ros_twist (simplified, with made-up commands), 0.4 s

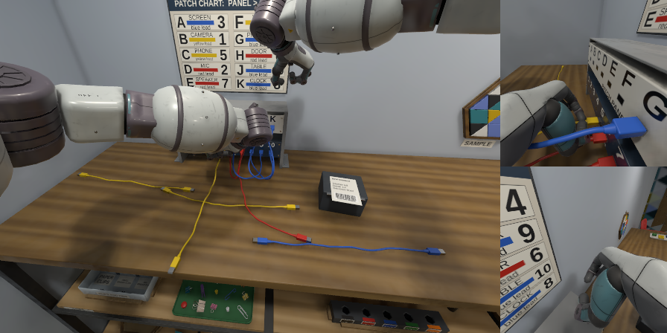R 976 -195 307, 53 9 -84, 17 -98 0, 14, tips 24 34 133, 26 83 135, 9 54 93. L 917 43 71, 55 -3 -84, -7 -100 -1, 0, tips 25 -48 133, 28 -64 135, 9 -55 86. Base. Head -5 34. Camera 262 -7 460, 83 -7 -56, -9 -100 0

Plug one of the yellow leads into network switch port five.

right_twist: {linear: {x: 0.000, y: 0.000, z: 0.000}, angular: {x: 0.00, y: 0.00, z: 0.00}}
right_gripper: {position: 0.014}
right_thumb: {thumb_x: 0.000, thumb_y: 0.000, thumb_z: 0.000}
right_index: {index_x: 0.000, index_y: 0.000, index_z: 0.000}
right_middle: {middle_x: 0.000, middle_y: 0.000, middle_z: 0.000}
left_twist: {linear: {x: 0.022, y: -0.006, z: -0.005}, angular: {x: 0.00, y: 0.00, z: 0.00}}
left_gripper: {position: 0.000}
left_thumb: {thumb_x: 0.000, thumb_y: 0.000, thumb_z: 0.000}
left_index: {index_x: 0.000, index_y: 0.000, index_z: 0.000}
left_middle: {middle_x: 0.000, middle_y: 0.000, middle_z: -0.015}
cmd_vel: {linear: {x: -0.001, y: 0.000}, angular: {z: 0.001}}
head: {pan: 0.00, tilt: 0.00}
